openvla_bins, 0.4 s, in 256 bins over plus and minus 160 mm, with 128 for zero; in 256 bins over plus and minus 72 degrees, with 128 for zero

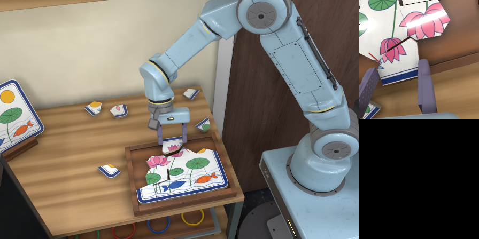R -48 56 964, 4 92 38, -100 7 -6, 56. Base. Camera 1648, -1 -69 -73

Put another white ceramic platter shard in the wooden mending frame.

128 128 130 128 127 127 181 128 128 128
